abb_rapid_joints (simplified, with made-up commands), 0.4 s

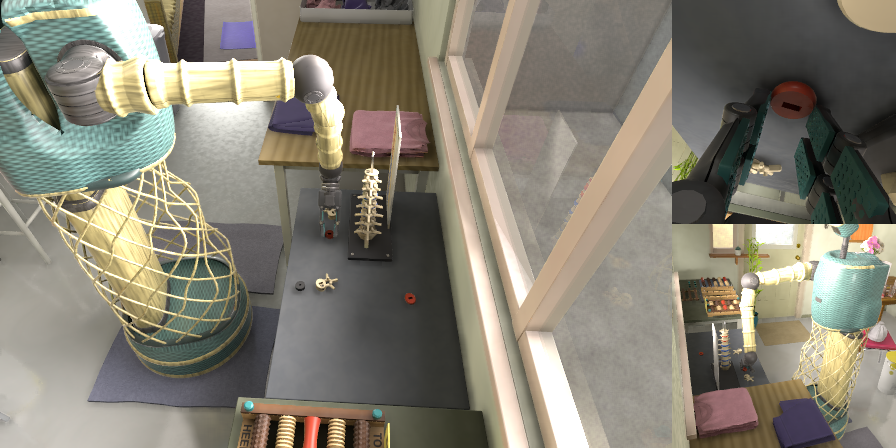R joints 91 2 24 86 101 64 -1, 642 -180 30, -14 -63 -76, 98 -22 0, 32. Torso joints 815. Base. Camera 462 -1223 1171, 13 68 -72, 98 -19 0
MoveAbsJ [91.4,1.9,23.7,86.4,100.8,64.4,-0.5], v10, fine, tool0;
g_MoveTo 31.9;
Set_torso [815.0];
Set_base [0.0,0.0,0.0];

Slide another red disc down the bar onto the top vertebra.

MoveAbsJ [95.5,2.3,24.0,91.0,100.0,64.8,-0.6], v100, fine, tool0;
g_MoveTo 27.1;
